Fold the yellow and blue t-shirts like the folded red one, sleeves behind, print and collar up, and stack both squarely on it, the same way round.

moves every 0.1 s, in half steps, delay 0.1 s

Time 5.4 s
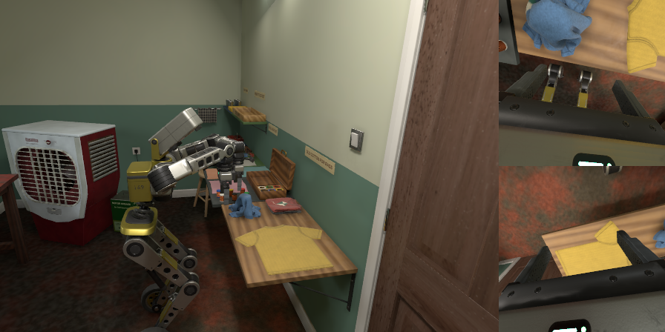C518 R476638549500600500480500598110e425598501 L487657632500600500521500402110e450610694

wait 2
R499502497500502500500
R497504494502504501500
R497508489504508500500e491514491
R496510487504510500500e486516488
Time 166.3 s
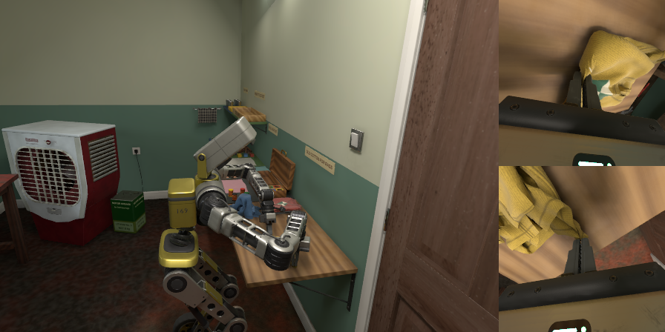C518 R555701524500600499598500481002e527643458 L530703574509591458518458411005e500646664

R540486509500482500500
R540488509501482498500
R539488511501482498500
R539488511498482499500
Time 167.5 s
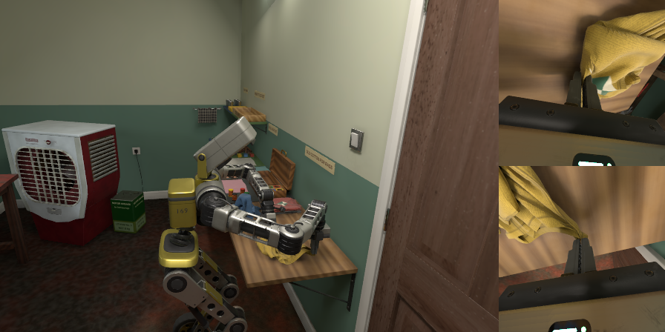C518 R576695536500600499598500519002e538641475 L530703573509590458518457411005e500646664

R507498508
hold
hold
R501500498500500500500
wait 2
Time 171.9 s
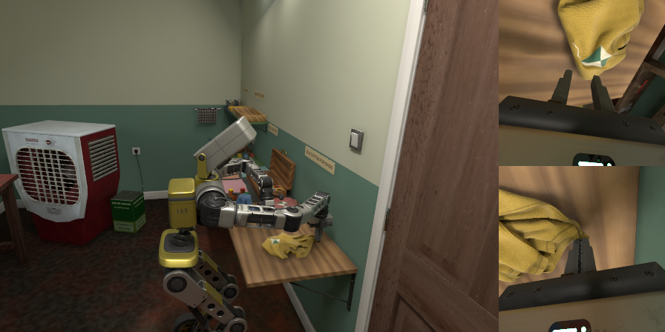C518 R587699569500600500598500520002e543642512 L528685579509590458519457412033e495637670

L492450528485472494500
L491450534485472494504
L490448537483472494500
L488450541484472492500
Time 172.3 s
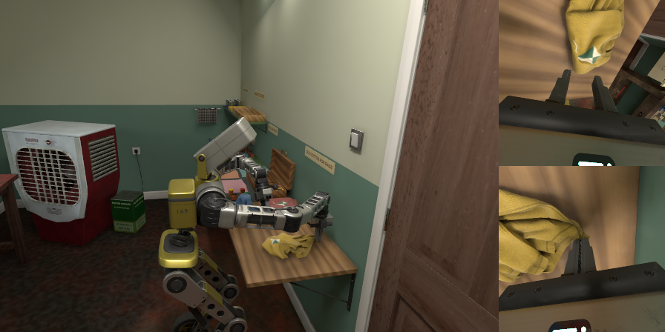C518 R587699569500600500598500520002e543642512 L526675584521585452532447421037e486634677

L489456539488474494500
L489464535488480496503
L492474528490486497500
L494482520495490497500
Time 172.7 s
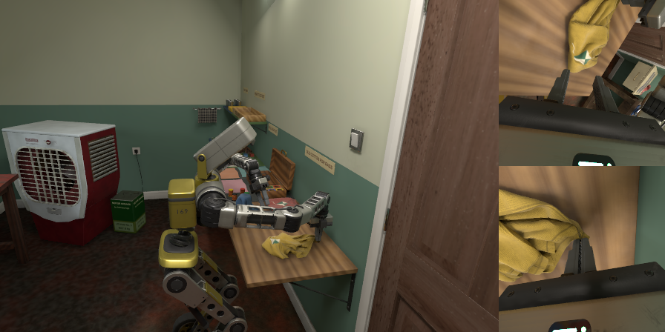C518 R587699569500600500598500520002e543642512 L524665593534578448543438435040e470632684

hold
L499498502500498500500
hold
hold
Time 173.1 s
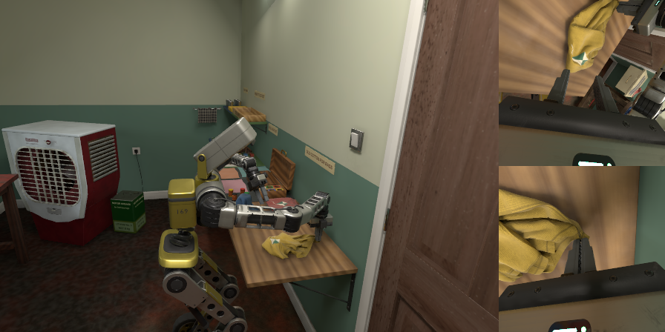C518 R587699569500600500598500520002e543642512 L523663595538577448546436438040e465631685

R496492500503500499500
R490480497505500498500
R483466494507500495500
R476456494510500494500
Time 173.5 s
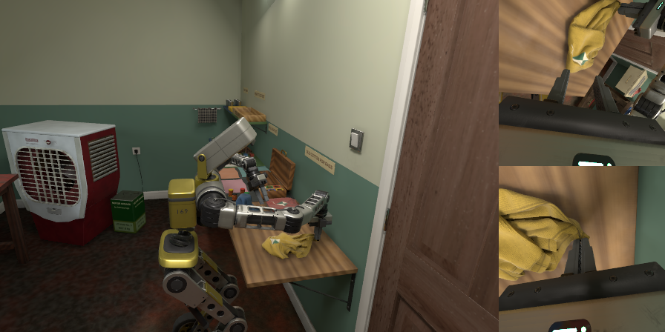C518 R586696569501600502598498520002e543641510 L523663595538577448546436438040e465631685

R472444492513500493500
R471436492514500494500
R472432492517498493500
R475432492517498493500
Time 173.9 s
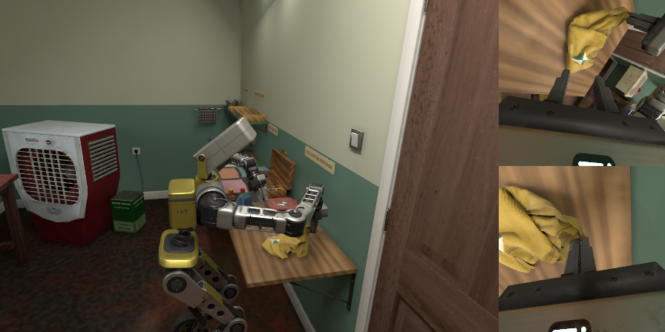C518 R579682567508599514597489520002e543637495 L523663595538577448546436438040e465631685

R478430491515500492500
R480428492515500492500
R481428493517500493500
R486428493518500491500e491474461
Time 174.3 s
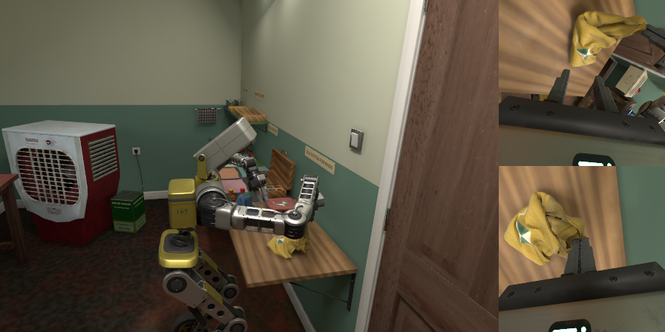C518 R575669565513596524597482518002e542634488 L523663595538577448546436438040e465631685

R487426491518500491500
R488426489518500491500
R489426490519500490500
R492424489519500490500
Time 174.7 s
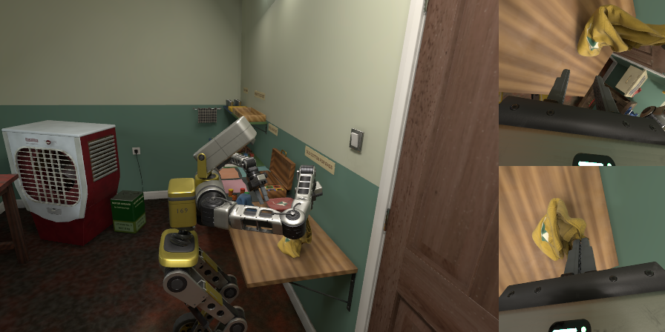C518 R572653563520591537595473515002e540629480 L523663595538577448546436438040e465631685

R492422489518500491500
R492424489516500490500
R492424489517500489500
R494422490519500490500
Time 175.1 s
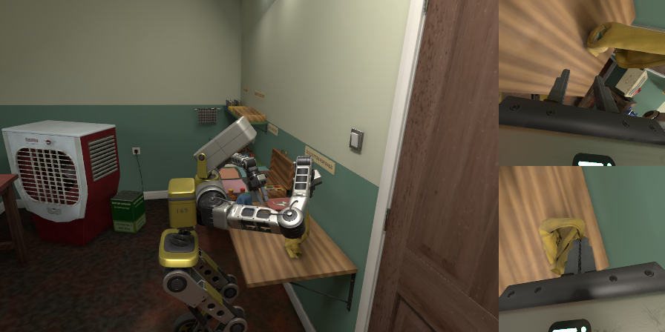C518 R570634561528582550592463510002e537624473 L523663595538577448546436438040e465631685

R493422492518498491500
R495422493518498491500
R495424493515500492500
R495424493513500493500
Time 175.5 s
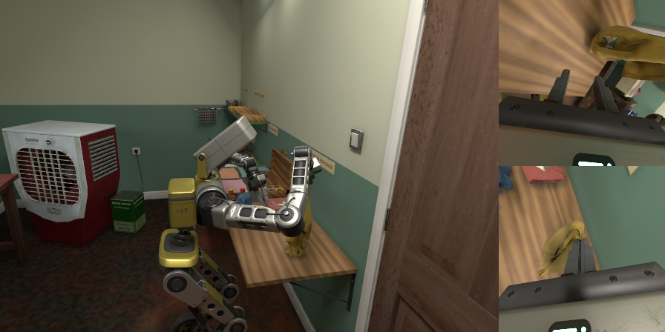C518 R569619559532574560590456506002e536622470 L523663595538577448546436438040e465631685

R495424493513500493500
R495422493513500493500
R495422493514500491500
R497424494514500491500
